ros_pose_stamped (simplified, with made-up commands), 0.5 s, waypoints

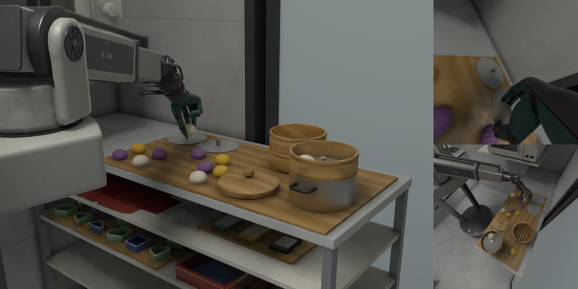R 638 426 93, 13 -18 -98, 82 57 0, 41, tips 15 18 122, 23 74 123, 6 73 122, -8 30 76, -18 32 69. Base. Camera -195 -826 523, 57 76 -31, 79 -61 -2
pose: {position: {x: 0.6379, y: 0.4265, z: 0.0926}, orientation: {x: 0.461, y: 0.880, z: -0.049, w: 0.098}}
gripper: {position: 0.0408}
thumb: {thumb_x: 0.0147, thumb_y: 0.0176, thumb_z: 0.1218}
index: {index_x: 0.0235, index_y: 0.0737, index_z: 0.1229}
middle: {middle_x: 0.0063, middle_y: 0.0732, middle_z: 0.1224}
ring: {ring_x: -0.0083, ring_y: 0.0304, ring_z: 0.0762}
little: {little_x: -0.0180, little_y: 0.0318, little_z: 0.0685}
base: {forward: 0.0000, left: 0.0000, turn_left: 0.000}

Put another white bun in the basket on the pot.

pose: {position: {x: 0.6418, y: 0.3098, z: 0.1233}, orientation: {x: 0.551, y: 0.827, z: -0.059, w: 0.090}}
gripper: {position: 0.0389}
thumb: {thumb_x: 0.0147, thumb_y: 0.0186, thumb_z: 0.1218}
index: {index_x: 0.0234, index_y: 0.0727, index_z: 0.1228}
middle: {middle_x: 0.0063, middle_y: 0.0731, middle_z: 0.1220}
ring: {ring_x: -0.0085, ring_y: 0.0303, ring_z: 0.0751}
little: {little_x: -0.0173, little_y: 0.0319, little_z: 0.0687}
base: {forward: 0.0000, left: 0.0001, turn_left: 0.000}
